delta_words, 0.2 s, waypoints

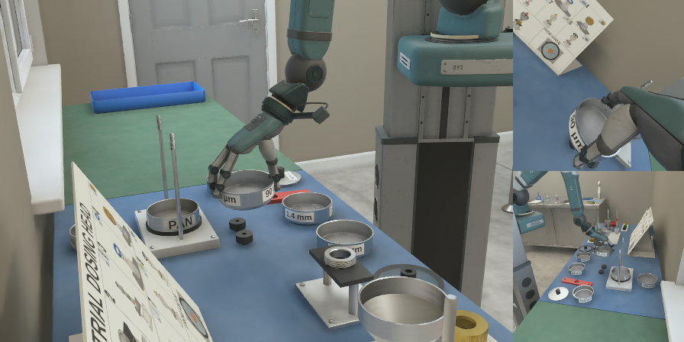R -30 375 970, -6 100 -3, -93 -7 -36, 96, tips 15 -8 124, 22 110 123, 3 107 126. Base. Camera 494, -1 33 94, 100 4 0

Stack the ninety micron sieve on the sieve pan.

R left 111 down 21 away 75 cw 11 close 9t501538502i497471506m503481501 B499500500
